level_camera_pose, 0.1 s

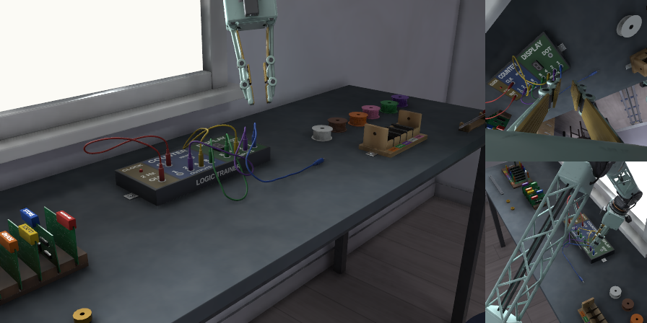R 36 301 1175, 10 92 -38, 99 -9 6, 30. Camera 466, 0 37 93, 100 1 0
R509575544510592462599491506030

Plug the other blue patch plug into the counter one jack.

R512572541515597482599484497030
